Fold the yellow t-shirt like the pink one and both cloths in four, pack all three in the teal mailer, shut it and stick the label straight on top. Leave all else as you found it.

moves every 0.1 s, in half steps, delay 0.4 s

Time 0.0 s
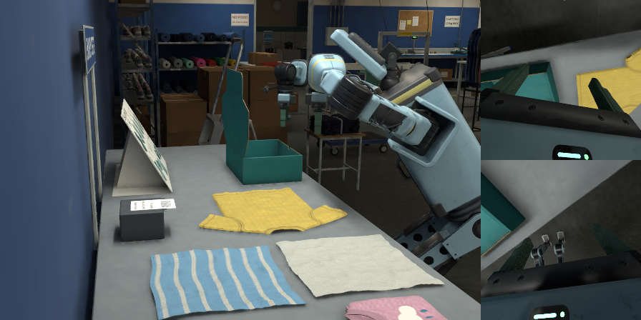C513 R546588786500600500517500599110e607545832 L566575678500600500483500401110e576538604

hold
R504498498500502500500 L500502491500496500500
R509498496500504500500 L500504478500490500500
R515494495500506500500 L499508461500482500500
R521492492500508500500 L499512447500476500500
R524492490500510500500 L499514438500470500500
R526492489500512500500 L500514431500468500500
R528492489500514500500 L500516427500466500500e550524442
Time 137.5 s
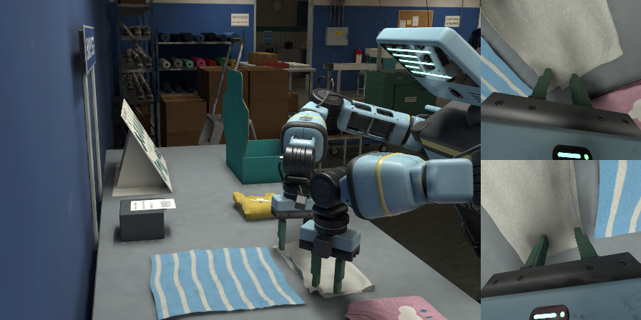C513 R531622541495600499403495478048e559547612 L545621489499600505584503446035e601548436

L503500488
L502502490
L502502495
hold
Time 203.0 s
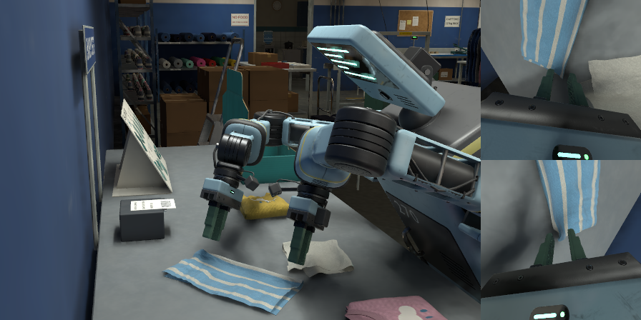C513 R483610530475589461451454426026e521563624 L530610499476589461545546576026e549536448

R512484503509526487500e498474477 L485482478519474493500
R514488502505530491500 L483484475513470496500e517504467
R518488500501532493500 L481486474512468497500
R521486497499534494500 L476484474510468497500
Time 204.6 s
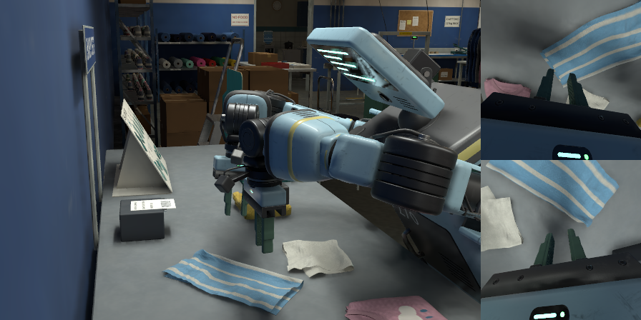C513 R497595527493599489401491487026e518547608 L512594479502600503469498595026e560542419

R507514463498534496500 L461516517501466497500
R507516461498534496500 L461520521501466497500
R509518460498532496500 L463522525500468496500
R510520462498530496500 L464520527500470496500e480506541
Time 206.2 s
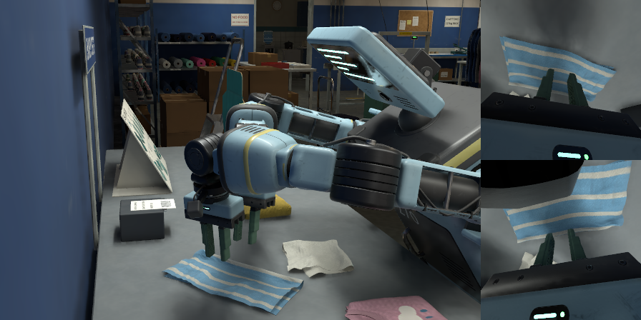C513 R502603507494599490415500553028e516547589 L490603488507599510415500553026e548547437

R499540503 L497538504
R497538504500502500500 L497538504500502500500
R497540504500502500500 L497540504
R496532502 L497534504
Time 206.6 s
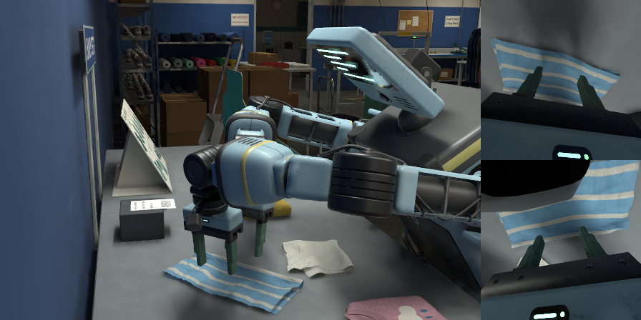C513 R501611507494599490415500553064e515549589 L489611489507599510416500554064e547551437

R498518501 L498518501
hold
R500500500
hold
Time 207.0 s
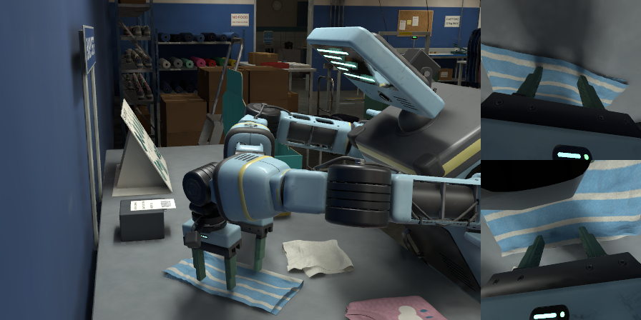C513 R501619508493599490416500554064e514554589 L489619490507599510416500554064e546555438

hold
R500502500 L500502500
R500506500 L501506502
R499508498 L501508502
R499506498 L501506502
R500506500 L500506500
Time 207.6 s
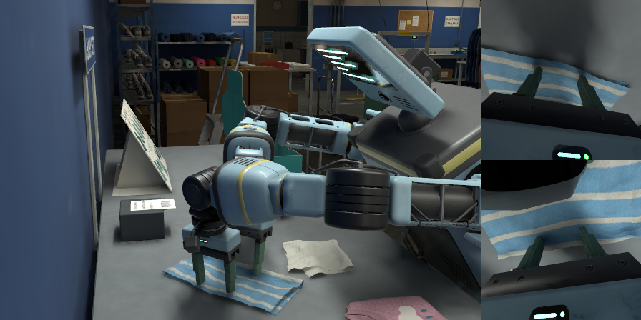C513 R500621508493599490416500554064e514555589 L489620490507599510416500554064e546556438

R500508500 L500508500
R499508498
hold
hold
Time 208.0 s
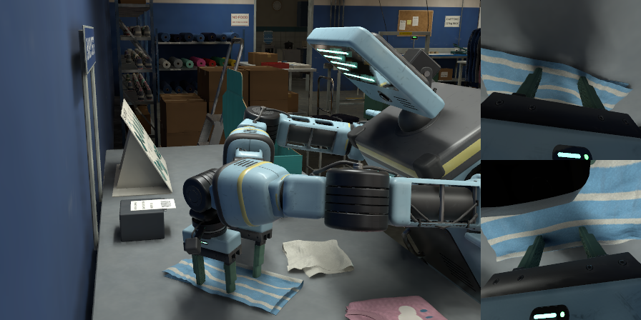C513 R500622508493599490416500554064e514556589 L489621490507599510416500554064e546557438

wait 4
R500508500499500498490 L500506500500500500490
R500508500499500498490 L500508500500500500490
R500508500499500498490 L500508500499500498490
hold
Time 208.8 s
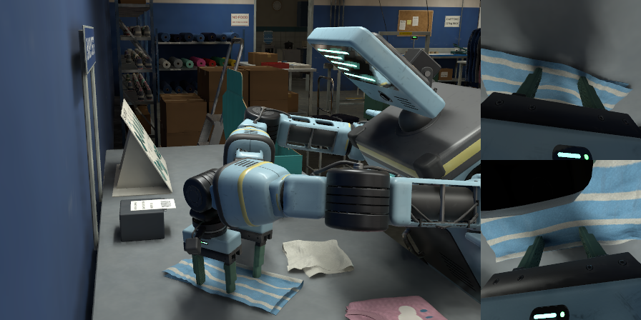C513 R500622508493599490416499554064e514556589 L489621490506599510416500554064e546557438

hold
hold
hold
hold
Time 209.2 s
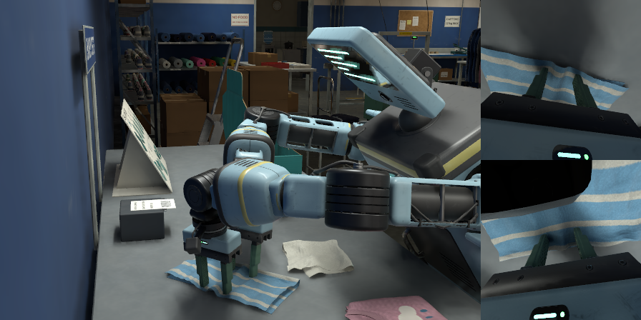C513 R500622508493599490416499554047e514556589 L489621490506599510416500554046e546557438

R500508500500500500490 L500508500502500499490
R500508500500500500490 L500508500502500499490
R500508500499500498492 L502508499499500498490
hold
L500510500
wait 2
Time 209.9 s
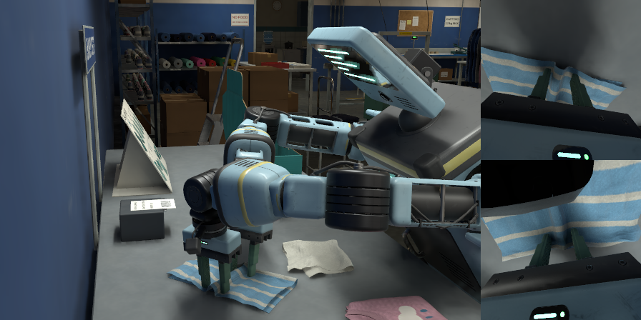C513 R500622508492599490416499554031e514556589 L489621490506599510416500554037e546557438

hold
R500508500500500500490 L500508500502502499490
R500510500500500500490 L500508500502502499490
R500508500501500497490 L502508499499500498490
R500508500501500497495 L502510499
hold
L500508500
